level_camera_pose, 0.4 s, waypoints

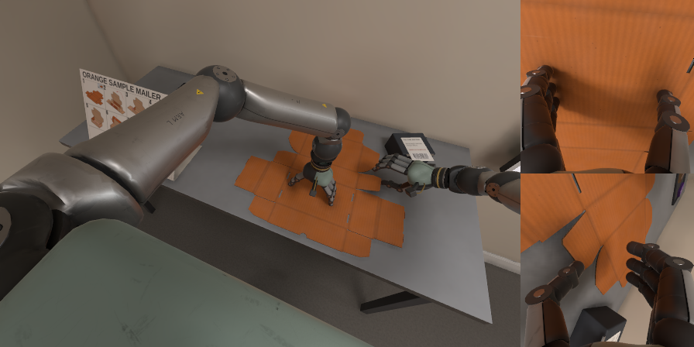R 417 619 442, -56 62 54, -45 -78 43, 55, tips 0 -40 146, 23 33 147, 0 33 147, -23 33 147. L 180 676 411, 1 100 1, -92 1 40, 126, tips 0 77 145, 23 -75 146, 0 -74 146, -23 -74 147. Base. Head 24 54. Camera 692, 0 81 58, 100 0 0
R604655361444562554455422543055t500500500i500500500m500500500r500500500 L545669353501600501408501540126t500500500i500500500m500500500r500500500 B500500500 E500500

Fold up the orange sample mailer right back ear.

R595647364442562554456421543048t500508499 L545672352501600500408501540118t500479507i500510504m500505503r500503501 E499500
